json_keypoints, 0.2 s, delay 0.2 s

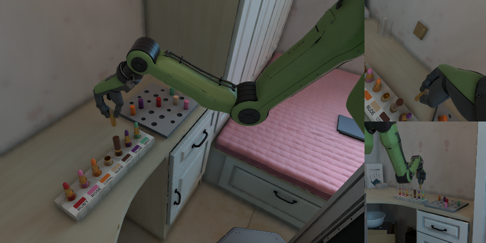R 607 -216 157, 0 0 -100, 98 -18 0, 7, tips 15 35 124, 24 57 125, 7 57 125, -10 43 56. Camera 370 276 601, 5 -74 -67, -99 -12 6
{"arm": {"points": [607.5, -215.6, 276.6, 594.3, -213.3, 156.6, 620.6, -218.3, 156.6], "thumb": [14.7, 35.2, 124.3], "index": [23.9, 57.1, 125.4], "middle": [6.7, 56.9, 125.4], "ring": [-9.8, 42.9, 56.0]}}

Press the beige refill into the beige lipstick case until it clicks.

{"arm": {"points": [607.5, -132.3, 246.4, 597.3, -133.1, 126.4, 617.2, -131.8, 126.4], "thumb": [16.4, 44.4, 121.8], "index": [22.8, 52.2, 123.9], "middle": [6.5, 52.4, 123.2], "ring": [-9.9, 43.3, 56.1]}}
